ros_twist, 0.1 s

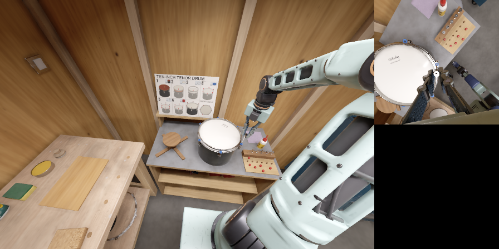R 470 -128 299, 0 0 -100, -61 -80 0, 15. Base. Camera 1 143 808, 70 7 -71, 11 -99 0

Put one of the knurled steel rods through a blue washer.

twist: {linear: {x: -0.003, y: -0.001, z: -0.069}, angular: {x: 0.00, y: 0.00, z: 0.00}}
gripper: {position: 0.008}
cmd_vel: {linear: {x: 0.000, y: 0.000}, angular: {z: 0.00}}
